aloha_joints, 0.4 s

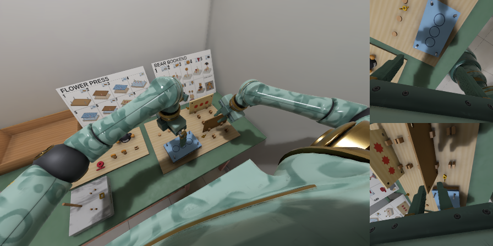R joints -9 73 -2 124 86 -74 -40, 382 -363 977, 36 20 -91, -93 -3 -37, 24. L joints 68 -10 -73 84 111 -135 61, 369 -115 1024, 0 0 -100, -97 -26 0, 110. Torso joints 412. Base. Camera 109 -35 1441, 54 -28 -79, -46 -89 0
[1.181, -0.167, -1.280, 1.468, 1.939, -2.361, 1.064, 1.00, -0.158, 1.275, -0.041, 2.169, 1.501, -1.287, -0.693, 0.22, 0.412, 0.000, 0.000, 0.000]

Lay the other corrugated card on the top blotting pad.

[1.184, -0.166, -1.281, 1.472, 1.943, -2.362, 1.069, 1.00, 0.450, 1.176, -0.414, 1.755, 1.939, -1.868, -0.640, 0.22, 0.411, 0.000, 0.000, 0.000]
